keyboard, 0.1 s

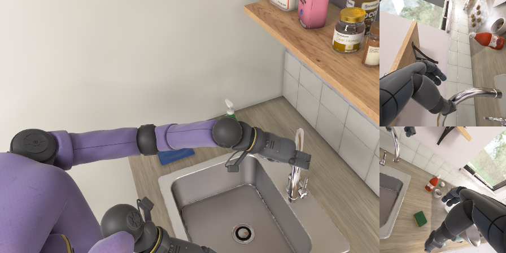R -83 662 304, 0 100 0, 98 0 -19, 83, tips 17 -11 104, 26 92 107, 7 92 107. L 172 678 578, 49 80 36, -81 26 53, 50, tips 17 -6 106, 26 -72 107, 7 -72 107. Camera 1048, -9 67 74, 99 14 0

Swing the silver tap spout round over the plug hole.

L> d3 f6 w3 x7 index 0 1 0 middle 0 1 0
